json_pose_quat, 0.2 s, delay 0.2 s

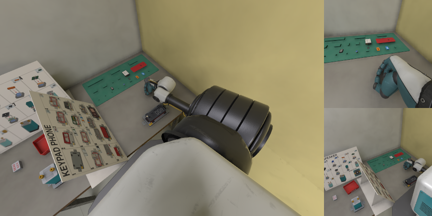R 446 -373 12, 34 45 -83, 77 -64 -3, 0, tips 17 35 106, 19 55 108, 6 44 67, -10 41 59, -22 41 54. Base. Head -50 60. Camera 33 -56 684, 32 -38 -87, -76 -64 0
{"arm": {"position": [0.446, -0.373, 0.012], "rotation": [0.139, -0.868, -0.401, -0.258], "gripper": 0.000, "thumb": [0.017, 0.035, 0.106], "index": [0.019, 0.055, 0.108], "middle": [0.006, 0.044, 0.067], "ring": [-0.010, 0.041, 0.059], "little": [-0.022, 0.041, 0.054]}, "base": [0.000, 0.000, 0.000], "head": [-0.871, 1.046]}

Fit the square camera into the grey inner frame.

{"arm": {"position": [0.475, -0.372, 0.020], "rotation": [0.104, -0.863, -0.451, -0.202], "thumb": [0.018, 0.038, 0.105], "index": [0.019, 0.052, 0.107], "little": [-0.021, 0.040, 0.054]}, "head": [-0.871, 1.045]}
